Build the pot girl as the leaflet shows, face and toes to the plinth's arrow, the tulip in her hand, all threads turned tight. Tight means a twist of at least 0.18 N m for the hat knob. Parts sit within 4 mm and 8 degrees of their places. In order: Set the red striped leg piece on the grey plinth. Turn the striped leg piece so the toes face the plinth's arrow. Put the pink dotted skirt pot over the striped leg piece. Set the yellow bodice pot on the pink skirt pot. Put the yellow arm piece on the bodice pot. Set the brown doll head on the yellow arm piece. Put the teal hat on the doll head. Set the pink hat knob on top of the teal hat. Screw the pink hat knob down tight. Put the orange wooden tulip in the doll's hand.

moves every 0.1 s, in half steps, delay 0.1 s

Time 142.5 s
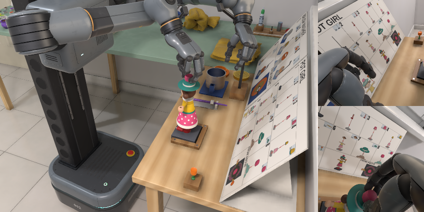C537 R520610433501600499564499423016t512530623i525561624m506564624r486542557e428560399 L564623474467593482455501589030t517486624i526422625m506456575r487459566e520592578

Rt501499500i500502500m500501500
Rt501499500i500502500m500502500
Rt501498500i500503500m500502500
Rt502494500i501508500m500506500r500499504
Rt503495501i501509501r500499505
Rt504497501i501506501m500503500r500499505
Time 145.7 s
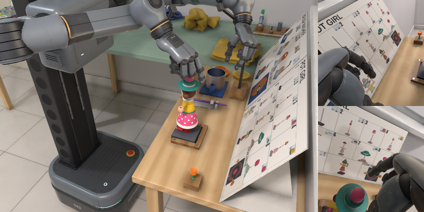C537 R515609428512598512572500430057t517496624i528595625m506544575r487540566e416562394 L564623474466593482455501589030t517486624i526422625m506456575r487459566e520592578

R464572435541470468500t500510500i499489500
R474560448537472472500t500510500i499489500
R486542470531478477500t499511500i499490500
R496532490520488487500t500510500i499489500
R506526503510496493500t500508500i500495500
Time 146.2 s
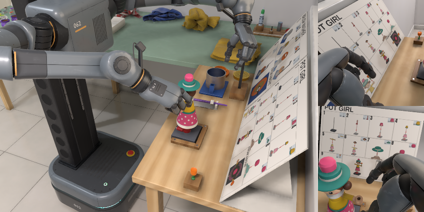C537 R509625416528583548587499450030t517514624i526577625m506544575r487540567e386571391 L564622474467593482455501589030t517486624i526422625m506456575r487459566e520592578

R509524513t500507500i499495500e513504496
R508524514t500499499i500495499
R508522514t500503499i499490498m500500498r500500498
R507522513t500503500i500495500m500500501r500500501
Ri500497500m500500501r500500501
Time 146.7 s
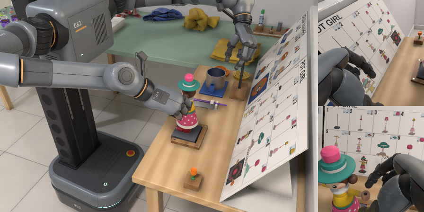C537 R511631420529582549587499451020t517519623i525567624m506544574r487540566e389573390 L564622474467593482455501589030t517486624i526422625m506456575r487459566e520592578

Rt500504500i500498501m500500501r500500501
Rt500505500i500496500
R499500501t500505500i500496500
Rt500505500i500495500
R500500500t500505500i500501500
